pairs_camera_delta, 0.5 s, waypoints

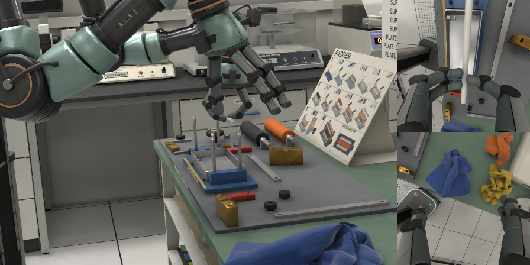R 73 -44 1024, 36 90 24, 57 -1 -82, 126, tips 0 -75 146, 12 74 147, -12 74 147. L 67 -29 1650, -5 97 23, 98 1 21, 4, tips 0 12 129, 12 -9 130, -12 -9 130. Base. Camera 1332, -5 -97 -23

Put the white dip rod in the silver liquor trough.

R: position x=+0 y=+0 z=+0 rotation rx=+0.1 ry=+0.0 rz=+0.0 thumb thumb_x=+0 thumb_y=+0 thumb_z=+0 index index_x=+0 index_y=+0 index_z=+0 middle middle_x=+0 middle_y=+0 middle_z=+0 | L: position x=-37 y=+67 z=-8 rotation rx=-2.9 ry=-3.6 rz=+16.6 grip=-4 thumb thumb_x=+0 thumb_y=-5 thumb_z=-3 index index_x=+0 index_y=+5 index_z=-3 middle middle_x=+0 middle_y=+5 middle_z=-3 | base forward=+0 left=+0 turn_left=+0.0
